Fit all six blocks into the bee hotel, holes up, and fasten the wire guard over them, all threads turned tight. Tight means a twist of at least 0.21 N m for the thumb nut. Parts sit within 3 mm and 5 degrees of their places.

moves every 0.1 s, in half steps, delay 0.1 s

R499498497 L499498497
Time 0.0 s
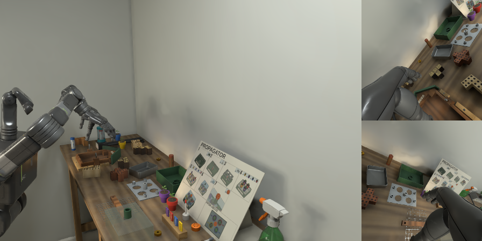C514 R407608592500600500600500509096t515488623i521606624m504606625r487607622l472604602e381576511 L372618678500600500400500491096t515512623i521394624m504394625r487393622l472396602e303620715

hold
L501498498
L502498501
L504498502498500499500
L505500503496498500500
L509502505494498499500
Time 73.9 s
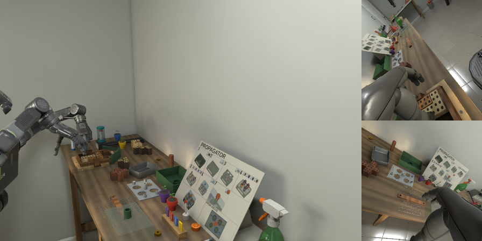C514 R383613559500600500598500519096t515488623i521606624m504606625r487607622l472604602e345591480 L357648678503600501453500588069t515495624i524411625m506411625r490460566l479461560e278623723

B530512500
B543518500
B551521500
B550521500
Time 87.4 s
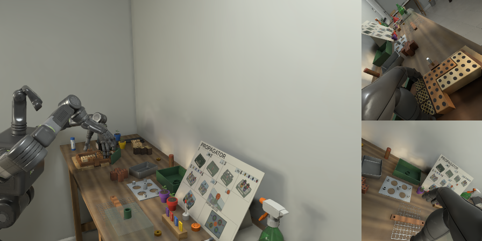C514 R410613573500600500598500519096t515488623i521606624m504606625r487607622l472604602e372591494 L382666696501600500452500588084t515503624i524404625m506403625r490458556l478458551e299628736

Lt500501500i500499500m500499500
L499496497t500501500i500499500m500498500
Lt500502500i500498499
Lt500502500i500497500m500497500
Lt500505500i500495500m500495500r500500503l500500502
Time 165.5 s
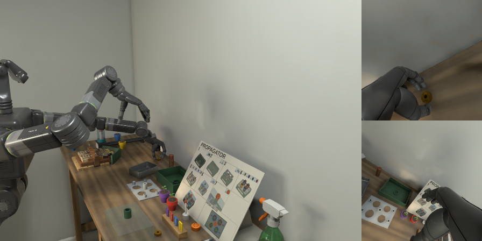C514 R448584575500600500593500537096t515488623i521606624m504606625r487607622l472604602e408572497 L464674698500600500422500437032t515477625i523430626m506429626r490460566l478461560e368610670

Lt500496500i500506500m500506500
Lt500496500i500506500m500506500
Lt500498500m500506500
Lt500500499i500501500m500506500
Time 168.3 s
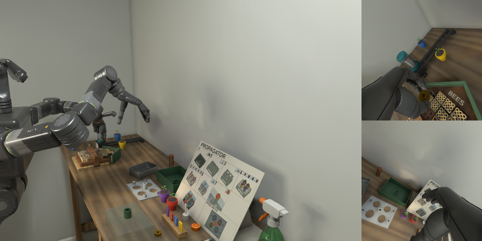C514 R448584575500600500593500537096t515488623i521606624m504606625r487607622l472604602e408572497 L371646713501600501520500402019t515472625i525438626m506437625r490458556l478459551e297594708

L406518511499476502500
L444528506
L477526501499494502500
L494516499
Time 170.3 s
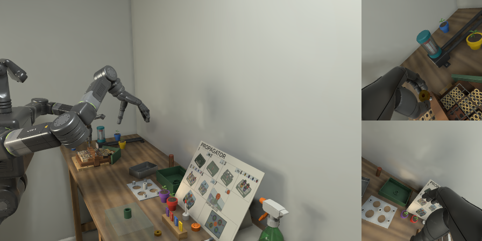C514 R448584575500600500593500537096t515488623i521606624m504606625r487607622l472604602e408572497 L355652715500600500534500406019t515472625i525438626m506437625r490458556l478459551e287594707

L498508499
L498508499
L499508497
L499508497
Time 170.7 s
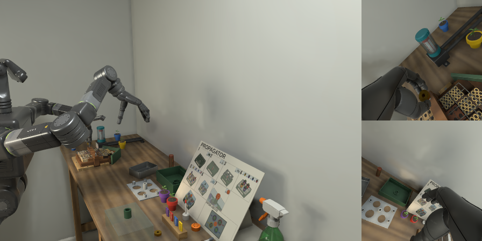C514 R448584575500600500593500537096t515488623i521606624m504606625r487607622l472604602e408572497 L355654715500600500534500406019t517471624i525438626m506437625r490457556l478459551e287595707

L501508498t501482495
L500510500
L499508497
hold
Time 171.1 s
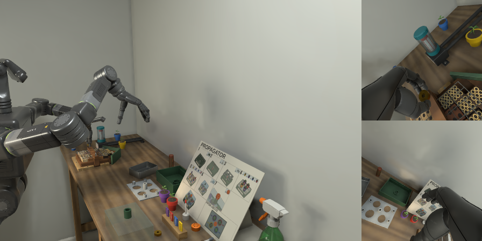C514 R448584575500600500593500537096t515488623i521606624m504606625r487607622l472604602e408572497 L355657715500600500534500406019t517472625i525439626m506437625r490457556l478459551e288595707

hold
L501500498500546500500
L501500498500592500500t501483495i498508498m500507498e416496482
L500498496500622500500
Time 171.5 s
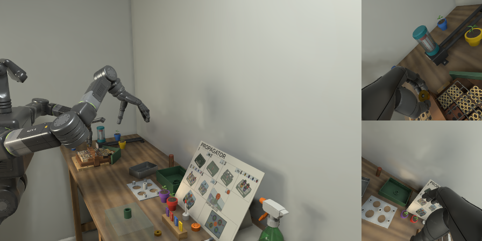C514 R448584575500600500593500537096t515488623i521606624m504606625r487607622l472604602e408572498 L355657715500600500518500402018t517472625i524439625m506438625r490457556l478459551e281594706

L500500496500624500500t500484496i498507498m500506498e383494460
L500500496500624500500
L498502495498618499500t500485496
L497500496499604497500e445462468
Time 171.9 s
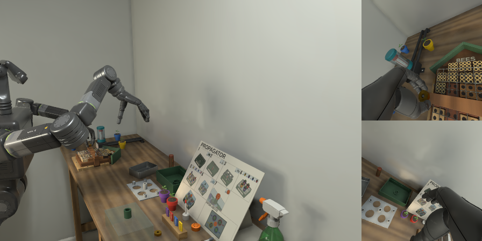C514 R447583575500600500593500537096t515488623i521606624m504606625r487607622l472604602e408573498 L355657715499600500449499414019t517472625i524439626m506437625r490457556l478459551e265593700

L497500496499588497500t500486496e472450480
L497500496501578498500e498444492
L499502497500572500500
L499500497500570500500
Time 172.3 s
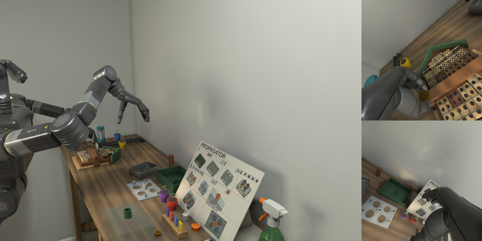C514 R448584575500600500593500537096t515488623i521606624m504606625r487607622l472604602e408572498 L355657715500600500406500465019t516471625i524438626m506437625r490457556l478459551e259583696

L499500497500568500500
L499500497500568500500
L499500497500578500500
L499500497498590499500
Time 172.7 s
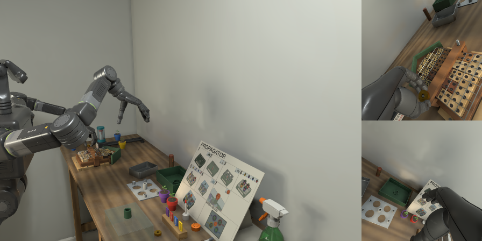C514 R448583575500600500593500537096t515488623i521606624m504606625r487607622l472604602e408572498 L355657715499600501400499503019t517471625i524438626m506437625r490457556l478459551e260585697

L499500497498602499500
L499500497498612499500t499486496i499507498
L499500497500620500500
L499500497500624500500
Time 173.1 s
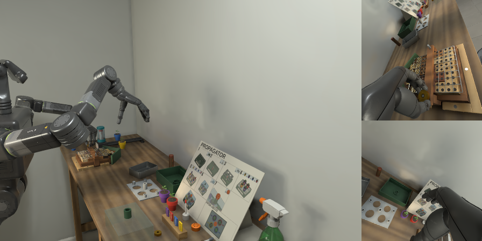C514 R448583575500600500593500537096t515488623i521606624m504606625r487607622l472604602e408572498 L354657715500600500422500562019t516471625i524438626m506437625r490457556l478459551e270591702

L499500497500612500500t499492498i499504499m500504499
L499498497499572502500t500499500i500501500m500501500
L499498497499516502500t500501500i500499500m500499500
L501500498502450501500t500501500i500498500m500498500
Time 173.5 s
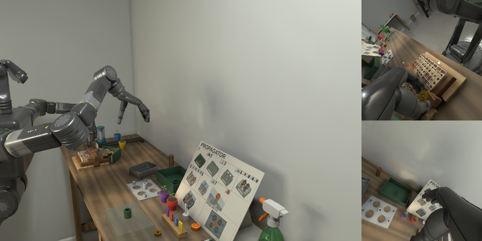C514 R448584575500600500593500537096t515488623i521606624m504606625r487607622l472604602e408572498 L354657715500600500481500598021t517473625i524438626m506437626r490457556l478459551e286596707

L500500500502402501500t500501500i500498500m500497500
L498498499500380500500t500502500i500497500m500497500
L498496499499378497500t500506499i499491499m500493499r500501502l500501501e405468465
L499496497501384498500t499505500i499490499m500494500r500503504l501503503
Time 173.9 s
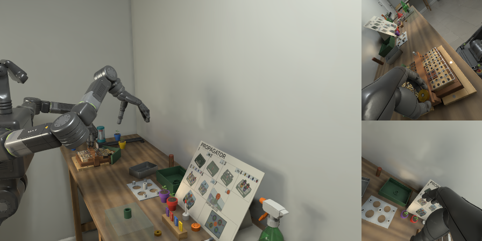C514 R448584575500600500593500537096t515488623i521606624m504606625r487607622l472604602e408572498 L354658715499600501435499576025t516474625i524435626m506434626r490457556l478459551e274592704

L500496496501392498500t499503500i499494500r500502506l501502505
L500496496501412498500i500499500r500501504e461454475
L501496498499430497500e480448482
L501498498500442500500r500500502l500500502e498442490
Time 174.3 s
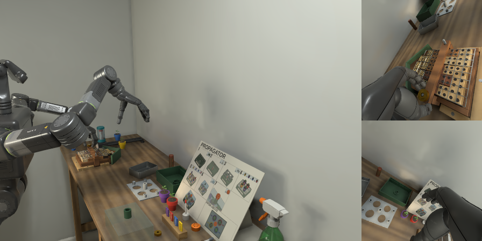C514 R448584575500600500593500537096t515488623i521606624m504606625r487607622l472604602e408572498 L354657715500600501400500510037t516479625i523427626m506428626r490460562l479461556e261582697

L501498498500444500500r500500502e513438493
L500498496500446500500r500500502l500500502
L500498496498446499500r500500502
L502496496500446500500r500500502l501500502
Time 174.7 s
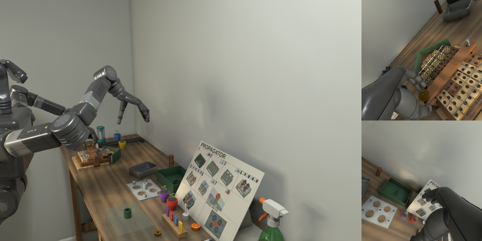C514 R448584575500600500593500537096t515488623i521606624m504606625r487607622l472604602e408572498 L354657715499600500404500474037t516479625i524427625m506428626r490460564l478461558e263573696

L500498500500444500500
L502498501501442498500
L500500500500426500500
L503496499502406501500
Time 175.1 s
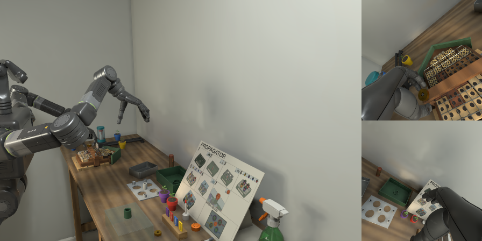C514 R448583575500600500593500537096t515488623i521606624m504606625r487607622l472604602e408572498 L354657715500600500417500445037t516479625i524427625m506428626r490460566l479461560e263575697

L503496499502388501500
L503496499503380499500t499498500m500501500
L501498498500376500500t499494500i500505500m500506500
L501498498500376500500
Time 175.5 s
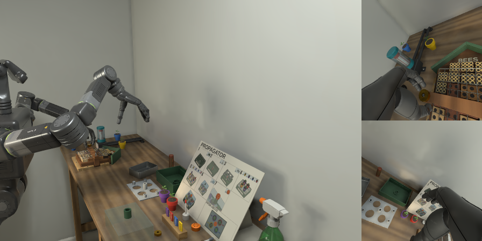C514 R448583575500600500593500537096t515488623i521606624m504606625r487607622l472604602e408572498 L354657715501600500471500404036t515479625i524427625m506428626r490460566l479461560e272586703

L500498496499406502500t500494500i500505500m500506500
Lt500499500i500505500m500506500
L497500496501518503500i500505500m500506500
L496500498499574502500i500505500m500501500
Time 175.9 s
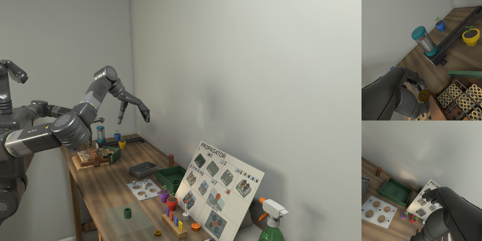C514 R448584575500600500593500537096t515488623i521606624m504606625r487607622l472604602e408572498 L355657715501600500532500405024t515473625i524433625m506435626r490460566l479461560e286598707

L497500496499608502500i500505500m500500499
L497496496500622500500t500498499i500501500m500502499e402420463
L498498495500622500500t501492499i499503499m500505499l500500499
L498498495498620499500t501488497i499506498m500507498r500500497l500500498
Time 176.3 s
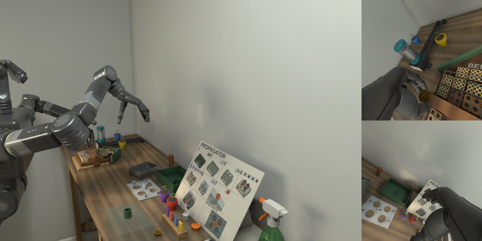C514 R448583575500600500593500537096t515488623i521606624m504606625r487607622l472604602e408572498 L354657715499600500463500407022t515474624i524436626m506437626r490460566l479461560e268584701

L500498496498606499500t501486496i499508497m500508497l501500497
L500496496499582497500i499509497r500500497e480450478
L500496496499562497500t500488497r500500497l501499497
L502496496498554499500r500500497
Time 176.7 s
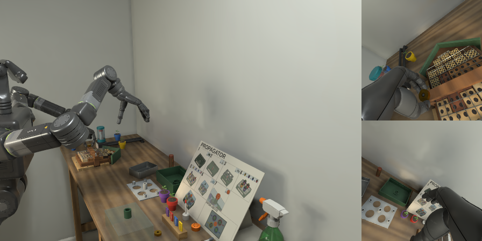C514 R448583575500600500593500537096t515488623i521606624m504606625r487607622l472604602e408572498 L354657715499600500417500444020t516471624i524436626m506437626r490460563l479461557e263576697

L501496498498552499500r500500497l500500498
L501496498500552500500i498507498r500500497l500500498
L501496498501550498500
L501496498501550498500r500499497l500499498
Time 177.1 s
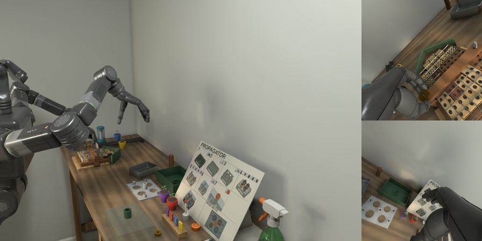C514 R448584575500600500593500537096t515488623i521606624m504606625r487607622l472604602e408572498 L354657715499600500403499476020t515472624i524437625m506438625r490460560l479461554e265570696

L499496497501552498500
L499496497500556500500
L499496497500570500500r500499499l500499499
L501496498500588500500
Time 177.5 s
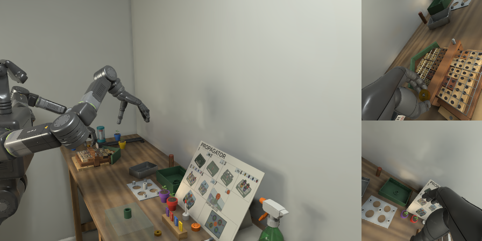C514 R448584575500600500593500537096t515488623i521606624m504606625r487607622l472604602e408572498 L354657715500600500401500514020t516472624i524436626m506438626r490459557l479460552e264580699

L501496498500606500500
L501496498500616500500t499488497r499499499l500499499
L499496497500620500500
L498496499500622500500
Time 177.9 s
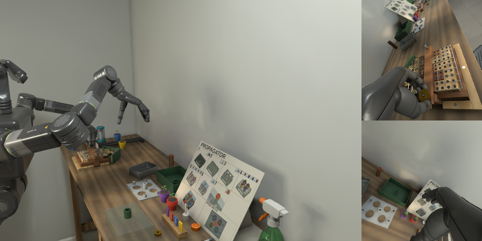C514 R448583575500600500593500537096t515488623i521606624m504606625r487607622l472604602e408572498 L355657715500600500426500568020t516472624i524436626m506438626r490458556l478458551e272588703

L498496499500596500500t499494499i500503499m500504499
L498496499502558501500t501500500i500499500m500501500r501500500l500501501
L498496499502494501500t500501500m500499500
L496496498502434501500t500502500i499499500m500498500
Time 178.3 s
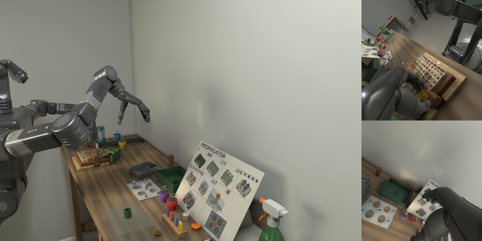C514 R448584575500600500593500537096t515488623i521606624m504606625r487607622l472604602e408572498 L355657715500600500482500598022t517473625i524435626m506437626r490458556l478458551e286597707

L496496498502392501500t499502500i500498500m500498500
L496498498500378500500t500503500i500497500m500497500
L499498497500378500500t499506500i500493500m500492500r499500503l501501502
L499498497500386500500t499504499i500495499m500493499r499501504l501502503
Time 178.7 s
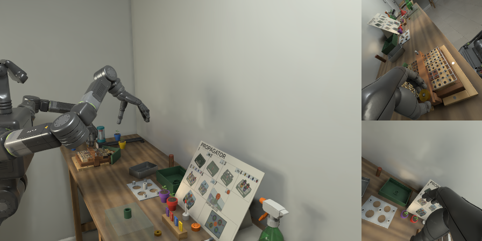C514 R448583575500600500593500537096t515488623i521606624m504606625r487607622l472604602e408572498 L354657715500600500424499565028t516476625i524432626m507434626r491458556l478459552e270586702

L499498497501400498500r500502507l501501505
L499498497501422498500r500500504e471454478
L499498497501440498500r500500504l500500502
L501498498500450500500r500500502l500500502
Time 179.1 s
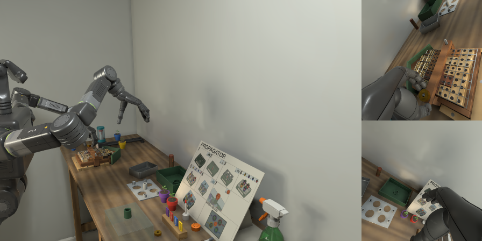C514 R448583575500600500593500537096t515488623i521606624m504606625r487607622l472604602e408572498 L354657715500600500400500509036t515479624i524427625m507428625r490459562l479460557e264576698

L499498497500452500500t500500501r500500502
L499498497500452500500r500500502l500500502
L500498496500454500500e514464494
L502498496500454500500r500501501l501500501
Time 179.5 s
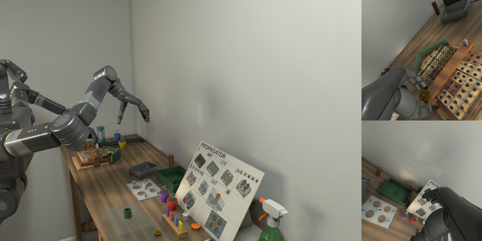C514 R448584575500600500593500537096t515488623i521606624m504606625r487607622l472604602e408572498 L354657715499600500403500477036t515479625i524427625m507427625r490459565l478461559e266567696

L502498496500454500500
L502496501501452498500
L500496500501454498500
L501498498500438500500
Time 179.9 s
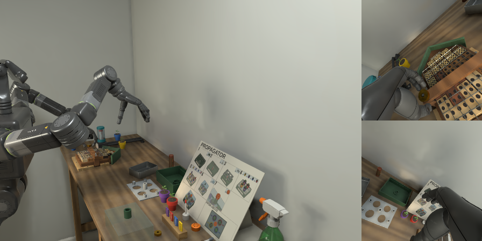C514 R448583575500600500593500537096t515488623i521606624m504606625r487607622l472604602e408572498 L354657714499600500412500453036t515479625i524427625m507427625r490460566l479461559e265569696

L501498498500412500500
L504498497500390500500
L503496499502380501500
L501498498502378501500t500494500i500504501m500505500
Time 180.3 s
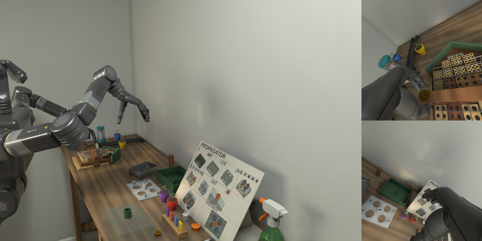C514 R448583575500600500593500537096t515488623i521606624m504606625r487607622l472604602e408572498 L354657715501600500457500410036t515479625i524427625m507427625r490460566l479461559e272583702

L501498498502376501500
L500498496499400502500t500494500i500505500m500505500
L500498496499444502500t500500499i500506500m500505500
Lt500501500i500506500m500505500
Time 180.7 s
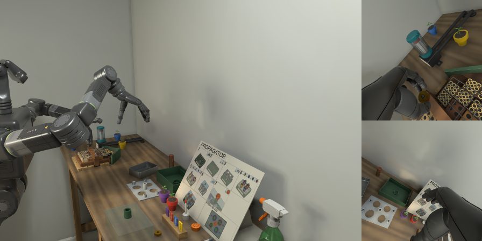C514 R448584575500600500593500537096t515488623i521606624m504606625r487607622l472604602e408572498 L355657715501600500528500404026t515473625i524432626m506433625r490460566l479461559e286598707

Li500506500m500505500
Li500506500m499500500
Li500506500m500500499
Lt500496499i499502499m500503499
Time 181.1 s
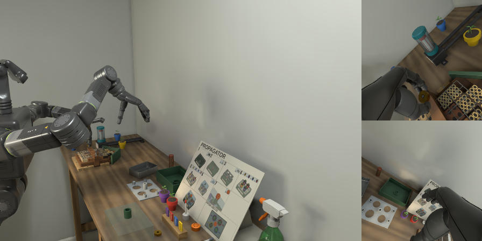C514 R448583575500600500593500537096t515488623i521606624m504606625r487607622l472604602e408572498 L354657715501600501531500405023t515475625i524439626m506435626r490460566l479461559e286599707

L499500497499524502500t500492498i499503498m500505499r500500498l500500499
L497502496499568502500t501490498i499504498m500506499r500500497l500500497
L496500495500604500500i499505498m500506498r500500497
L494498494500622500500t500491498r500500497l501500497e403396464
